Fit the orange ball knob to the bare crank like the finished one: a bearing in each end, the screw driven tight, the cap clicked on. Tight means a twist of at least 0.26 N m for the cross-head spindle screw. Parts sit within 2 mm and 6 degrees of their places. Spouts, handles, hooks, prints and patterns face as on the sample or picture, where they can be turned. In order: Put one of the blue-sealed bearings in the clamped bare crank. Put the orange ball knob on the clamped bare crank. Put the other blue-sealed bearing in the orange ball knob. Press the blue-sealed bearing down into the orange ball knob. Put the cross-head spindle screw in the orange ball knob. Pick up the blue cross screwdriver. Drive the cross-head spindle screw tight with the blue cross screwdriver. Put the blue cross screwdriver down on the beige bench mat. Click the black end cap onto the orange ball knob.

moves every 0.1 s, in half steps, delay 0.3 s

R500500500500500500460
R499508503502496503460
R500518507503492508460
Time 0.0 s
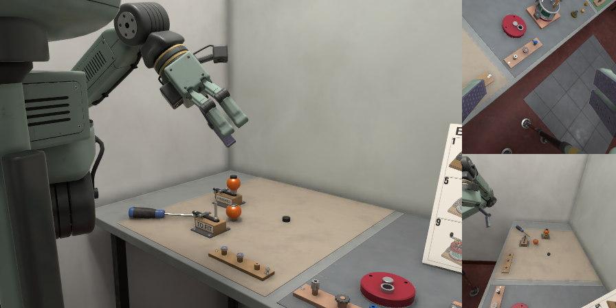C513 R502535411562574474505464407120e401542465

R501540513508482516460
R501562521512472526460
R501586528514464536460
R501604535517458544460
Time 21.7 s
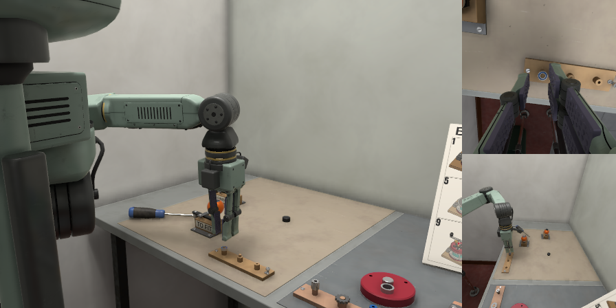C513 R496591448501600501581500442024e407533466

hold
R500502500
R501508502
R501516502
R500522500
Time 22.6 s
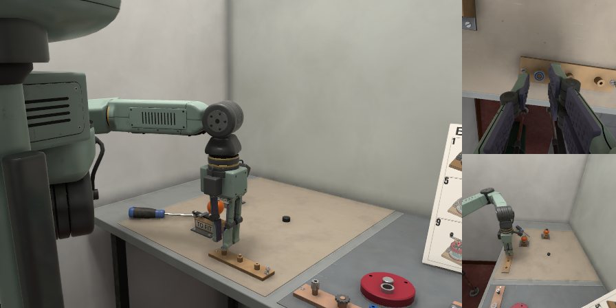C513 R497594448500600500581500442024e408535466

hold
R500500500500500500485
hold
hold
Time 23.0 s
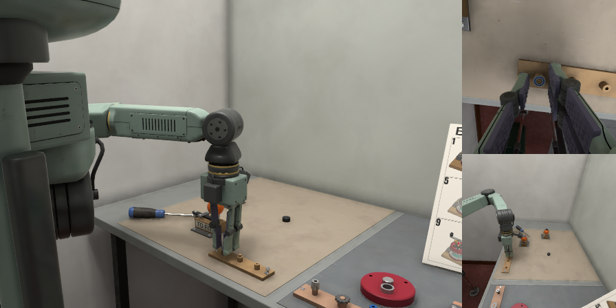C513 R497597448500600500581500442024e408536467

hold
hold
hold
R500500500500500500495
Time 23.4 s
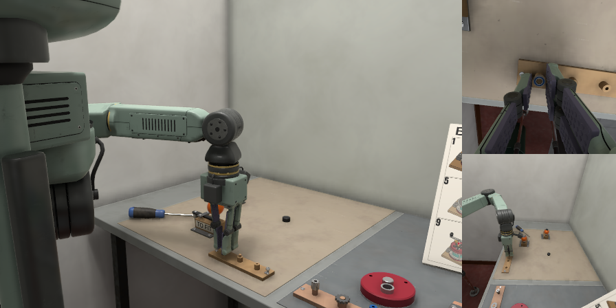C513 R497597448500600500581500442014e408536467

hold
hold
R500492500
R500484500
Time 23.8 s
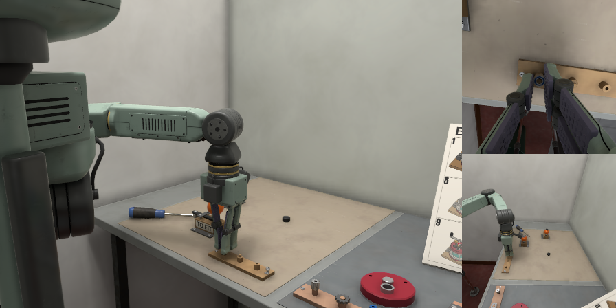C513 R497597448500600500581500442013e408536467

R500470500
R499458506
R498448518
R496446534
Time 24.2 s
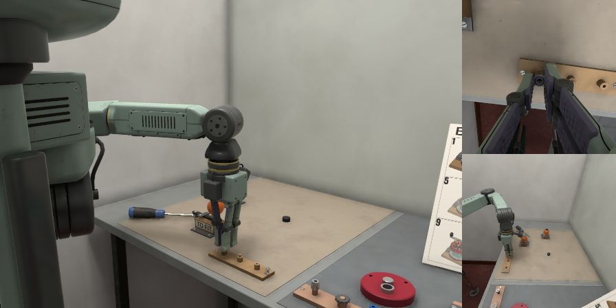C513 R497595448500600500581500442013e408536467

R490452554
R487456575
R483464592
R484474596500500500500
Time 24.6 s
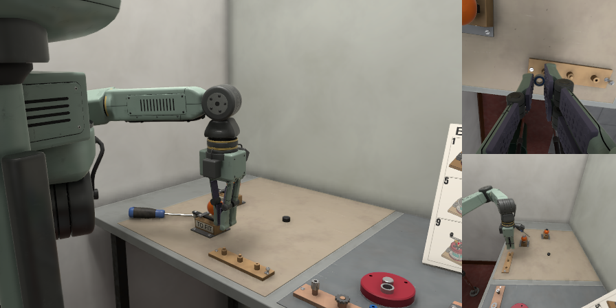C513 R496584453500600500581500442013e407531465

R486480588
R488486570
R493494545
R496498524
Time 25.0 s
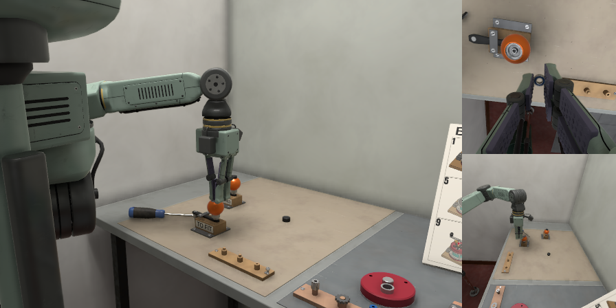C513 R492577474500600499581499442013e403530464

R498500511
hold
hold
hold
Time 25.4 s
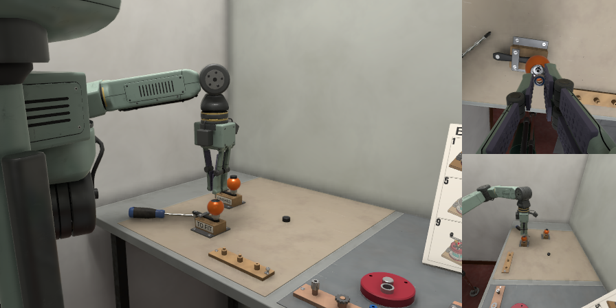C513 R491576481500600500581500442013e404530464

R500504500
R500510500
R502518499
R502522499
R500522500
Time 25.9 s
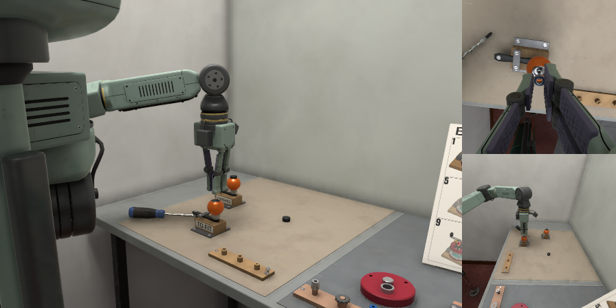C513 R491576481500600500581500442013e403530464

R500518500
R500512500
R500506500
hold
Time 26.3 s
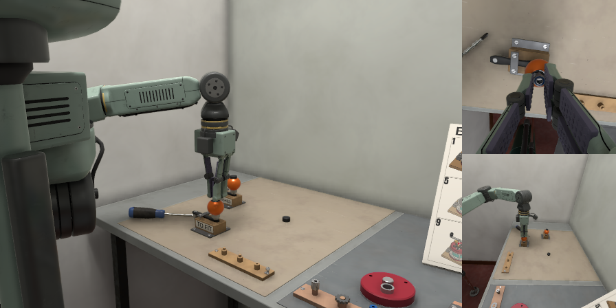C513 R491581481500600500581500442013e403532464

hold
hold
R500500500500500500510
R500500500500500500508
hold
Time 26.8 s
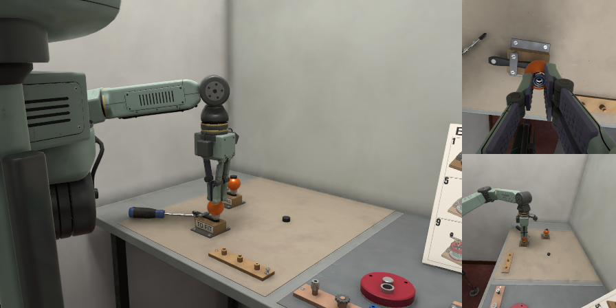C513 R491582481500600500581500442013e403533464

hold
hold
hold
R505496497
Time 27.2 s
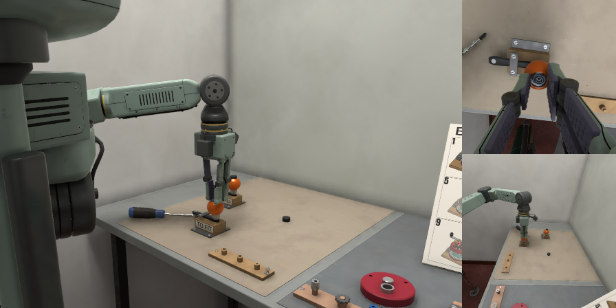C513 R491582481500600500581500442021e403533464

R512492492
R517492489
R517498489
hold
R503504498
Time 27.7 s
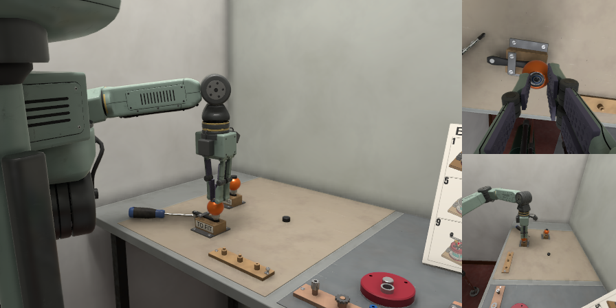C513 R492581480500600500581500442021e404532464

R500504500
R500506500
R500508500
R499510498
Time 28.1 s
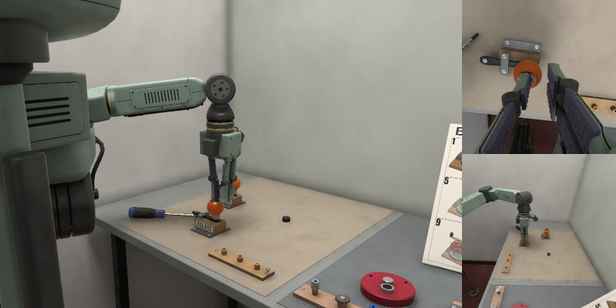C513 R494581479500600500581500442021e406532465

R499514498
R499518498
hold
hold
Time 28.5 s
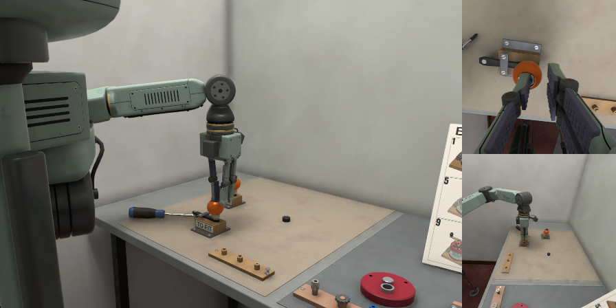C513 R494582479500600500581500442021e406532465

hold
R501520497
R501522497
R501526497
